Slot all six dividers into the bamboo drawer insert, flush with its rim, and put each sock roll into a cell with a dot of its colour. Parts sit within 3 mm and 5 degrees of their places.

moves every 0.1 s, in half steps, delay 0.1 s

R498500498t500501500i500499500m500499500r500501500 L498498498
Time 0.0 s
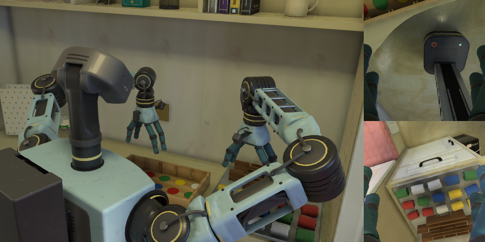C522 R549619463500600500423500564112t519434631i519566631m481566631r481434631e561578389 L473631525500600500577500436112t519566631i519434631m481434631r481566631e397588521

Rt500512500i500488500m500488500r500512500 L486500497
L464500494
Rt500511499i500489499m500489499r500511499 L431500492
R498498498t500511499i500490499m500490499r500510499 L401498488
Rt500512500i500489500m500489500r500511500 L379498488
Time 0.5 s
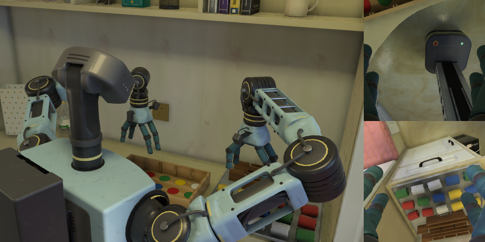C522 R549619463500600500423500564089t519448631i519553631m481553631r481447631e561578389 L466631524500600500577500436112t519566631i519434631m481434631r481566631e392589520

Rt500513500i500488500m500488500r500512500 L369498487
Rt500513500i500488500m500488500r500512500 L365500487
Rt500512500i500488500m500488500r500512500 L367500487
Rt500512500i500488500m500488500r500512500 L381500488
Rt500512500i500488500m500488500r500512500 L405498488
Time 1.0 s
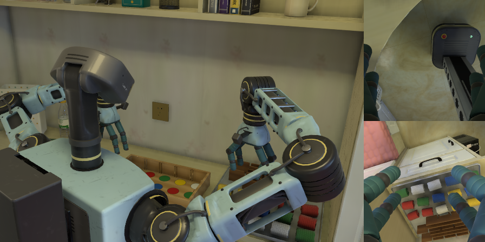C522 R549619463500600500423500564048t519470631i519534631m481534631r481466631e561578389 L437631522501600500577499436112t519566631i519434631m481434631r481566631e366604509

Rt500512500i500488500m500488500r500512500 L435498490
Rt500512500i500488500m500488500r500512500
Rt500505500i500488500m500488500r500512500
Rt500505500i500489500m500489500r500511500
Rt500504500i500494500m500494500r500506500
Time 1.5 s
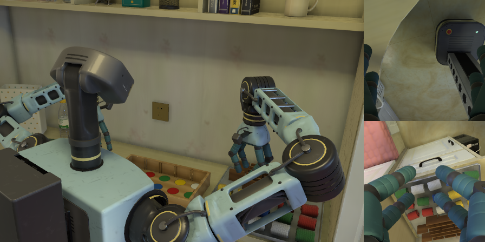C522 R549619463500600500423500564017t519484631i519517631m481517631r481483631e561578389 L429631521500600500577500436112t519566631i519434631m481434631r481566631e361608505

Rt500503499i500496498m500496498r500504498
Rt500509497i500487495m500487495r500513495
Rt500501500i500499500m500499500r500501500
R500498494t500498501
L500498496
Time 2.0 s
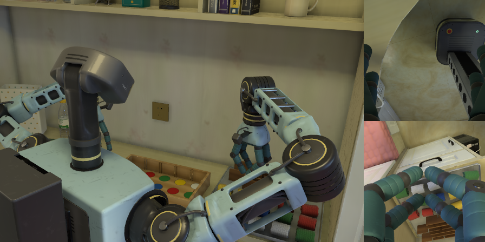C522 R549619463500600500423500564006t519489630i519510630m481510630r481490630e561578389 L428631521500600500577500436112t519566631i519434631m481434631r481566631e361608505

hold
L498498496
hold
hold
hold
B501500501
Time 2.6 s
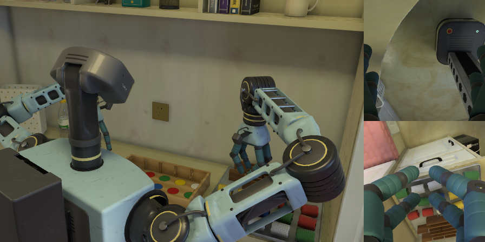C522 R549619463500600500423500564010t519487631i519513631m481513631r481487631e561578388 L428631521500600500577500436112t519566631i519434631m481434631r481566631e361608505

B506502506
B515504514
B525507524
B534510533
B541513540
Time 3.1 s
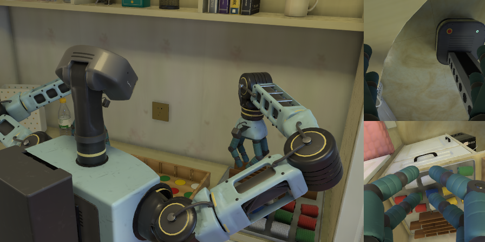C522 R549619479500600500419500558010t519487631i519513631m481513631r481487631e566578406 L425630528500600500581500442112t519566631i519434631m481434631r481566631e359608509

B547515546
L498500500 B551516551
B554517553
B555518554
B553517552
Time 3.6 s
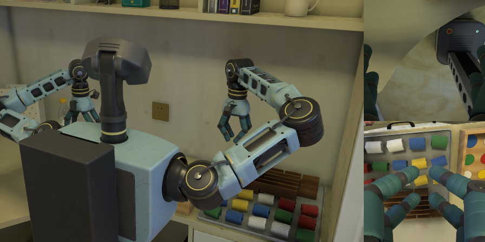C522 R543619526500600500409500542010t519487631i519513631m481513631r481487631e574578457 L412631550500600500591500458112t519566631i519434631m481434631r481566631e350608518

B550516549
B545514545
B539512538
B531509530
B522506521
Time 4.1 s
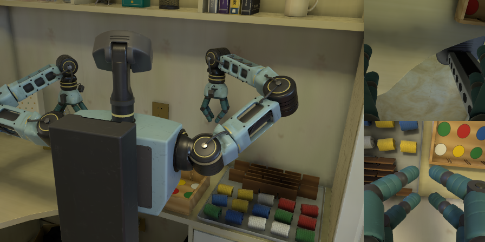C522 R531619563500600500404500527010t519487631i519513631m481513631r481487631e572578499 L397631567500600500596500473112t519566631i519434631m481434631r481566631e342608524

B512503512
hold
hold
hold
hold
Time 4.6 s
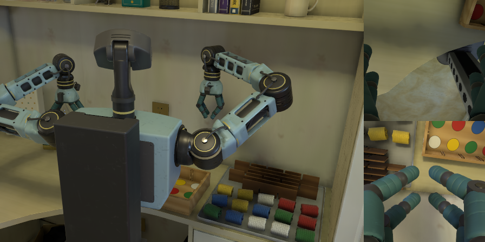C522 R529618566500600500403500525010t519487631i519513631m481513631r481487631e572578505 L395630567500600500597500475112t519566631i519434631m481434631r481566631e341608525

hold
hold
hold
hold
hold
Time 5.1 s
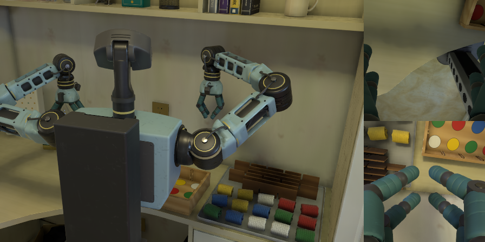C522 R529619567500600500403500525010t519487631i519513631m481513631r481487631e572578505 L395631568500600500597500475112t519566631i519434631m481434631r481566631e341608525

hold
hold
R498500498500498502500
R488506497499494510500
R466518494500482526500e508512499
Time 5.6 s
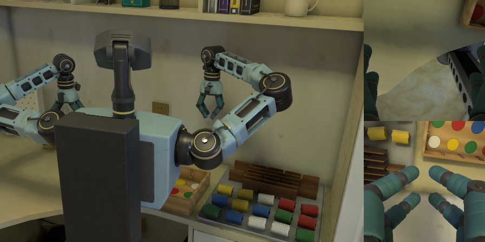C522 R528619567498600500403499524010t519487631i519513631m481513631r481487631e572578505 L395631568500600500597500475112t519566631i519434631m481434631r481566631e341608525

R437528494499470548500e514520497
R407532494503460572500e520530495
R381522496510456596500e527540490
R366502503524460615500e533550486
R371472520536476628500e537558480
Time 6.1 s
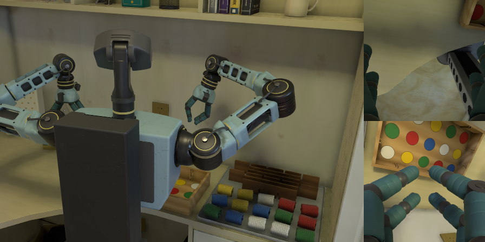C522 R507624567450586497414450497010t519487631i519513631m481513631r481487631e576584504 L395631568500600500597500475112t519566631i519434631m481434631r481566631e341608525

R397448549549504631500e538564473
R445438584554536623500e540570467
R508452618553570605500e538570461
R571492638541598575500e535570456
R625550634521614545500e531568452
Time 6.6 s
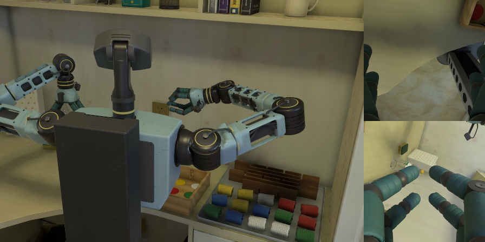C522 R496613585409519537473406480010t519487631i519513631m481513631r481487631e583597498 L395631568500600500597500475112t519566631i519434631m481434631r481566631e341608525

R659614608497618512500e527560448
R669666565473608488500e521554451
R657696516452588471500e515544455
R631696475444566466500e513538457
R599676447442546468500e508526465
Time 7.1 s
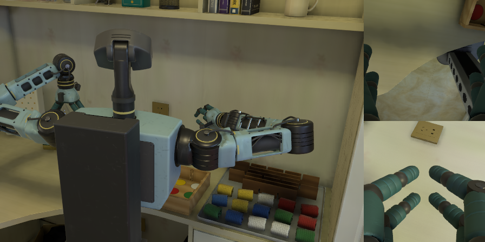C522 R529643600456532584465408516010t519487631i519513631m481513631r481487631e588608488 L395631568500600500597500475112t519566631i519434631m481434631r481566631e341608525

R568640439448528473500e506518472
R541592451463516482500
R520550471
hold
hold
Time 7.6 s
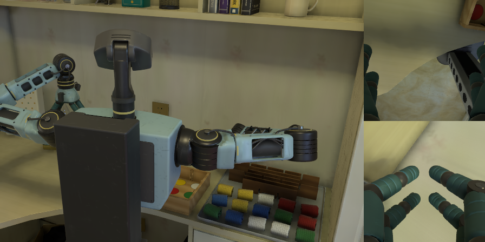C522 R538663591471555578458419542010t519487631i519513631m481513631r481487631e588610484 L395631568500600500597500475112t519566631i519434631m481434631r481566631e341608525

hold
hold
R512502493494506500500
R527506488488512503500
R547512481480522503500
R561516476474528504500
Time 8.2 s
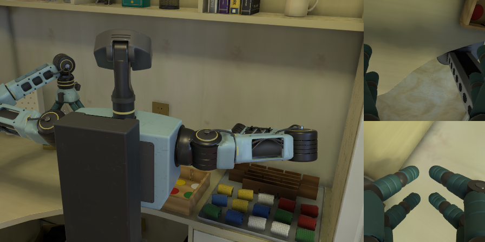C522 R541664590474559577460421547010t519487631i519513631m481513631r481487631e589610482 L395631568500600500597500475112t519566631i519434631m481434631r481566631e341608525

R570518471468532506500
R574518471466534506500
R574518471466536506500
R574520471466536504500
R574520471466536504500
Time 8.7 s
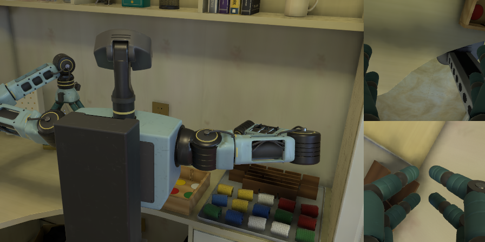C522 R556669585488574566478433571010t519487631i519513631m481513631r481487631e589610479 L395631568500600500597500475112t519566631i519434631m481434631r481566631e341608525

R576518471468536506500
R576518471468536506500
R576520471466536506500e497490514
R576520473466536504500
R574520473466536504500
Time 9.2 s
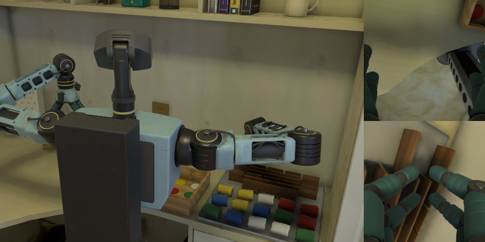C522 R572673578499588548501452588010t519487631i519513631m481513631r481487631e589608479 L395631568500600500597500475112t519566631i519434631m481434631r481566631e341608525

R574520473466536504500
R576518471468536506500
R576518471468534506500
R574518473468534504500
R561516478472528504500
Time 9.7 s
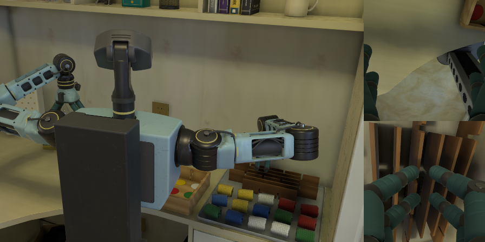C522 R587677573504596527524472593010t519487631i519513631m481513631r481487631e588608483 L395631568500600500597500475112t519566631i519434631m481434631r481566631e341608525

R547512483478522503500
R527508488488514501500
R514502493
hold
hold
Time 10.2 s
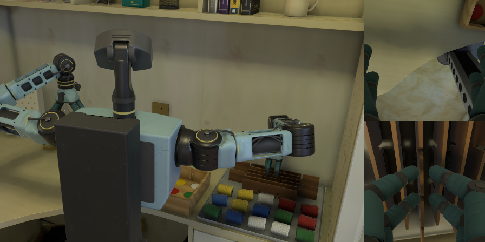C522 R596680569505599513538486591010t519487631i519513631m481513631r481487631e588608488 L395631568500600500597500475112t519566631i519434631m481434631r481566631e341608525

hold
R498500498500500500500
hold
hold
R498500500
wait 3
R498514498
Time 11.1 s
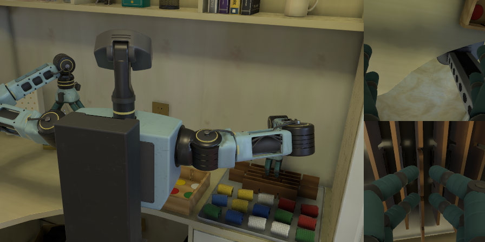C522 R596680570506599513538486591010t519487631i519513631m481513631r481487631e588608488 L395631568500600500597500475112t519566631i519434631m481434631r481566631e341608525

R500530498e497498512
R500540498e497500514
R500538498e497502514
R500526498e499506510
Re500508502
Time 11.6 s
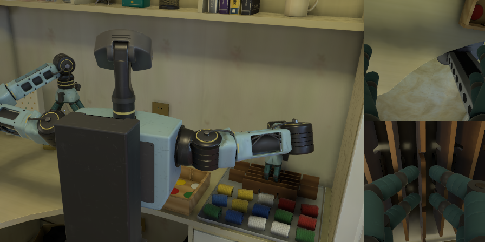C522 R596687570506599512538486591010t519487631i519513631m481513631r481487631e587608490 L395631568500600500597500475112t519566631i519434631m481434631r481566631e341608525

hold
Rt500504500i500495500m500495500r500504500
hold
Rt500504500i500495500m500495500r500504500
Ri500498500m500498500r500504500
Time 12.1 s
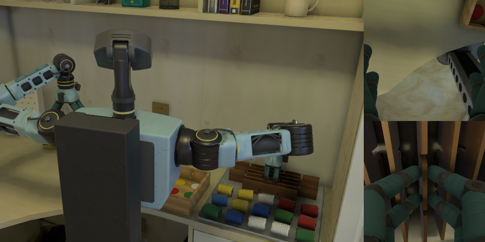C522 R596688570505599513538486591003t519490631i519509631m481510631r481490631e587609490 L395631568500600500597500475112t519566631i519434631m481434631r481566631e341608525

Rt500509496i500486493m500486493r500514493
Rt500518490i500472482m500471482r500527483
Rt500525484i500462471m500462471r500536472
Rt500523485i500464472r500535473
Rm500464472
